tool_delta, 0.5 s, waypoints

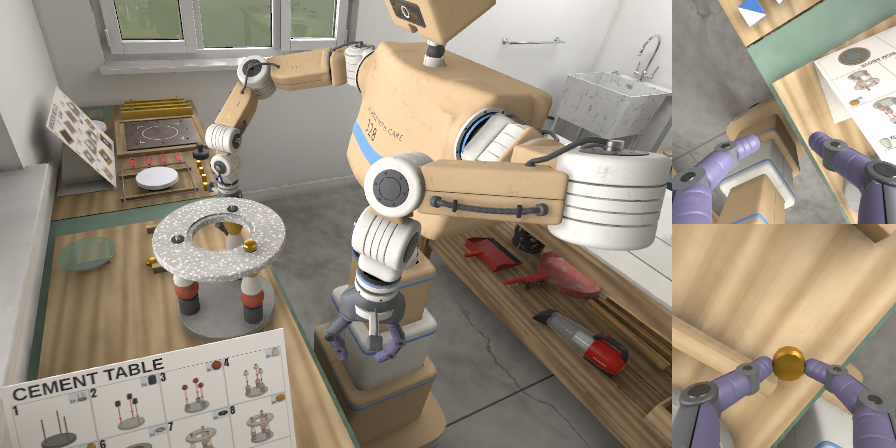R -263 780 1011, -1 100 0, 56 1 83, 24, tips 0 -17 146, 0 24 146. L 87 532 392, -1 100 0, -100 -1 2, 42, tips 0 29 146, 0 -29 146. Base. Camera 1634, 5 59 81, 100 -8 0

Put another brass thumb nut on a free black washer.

R492497433500499456484t500519491i500470487 L500500500500500500501t500500500i500500500 B500500500
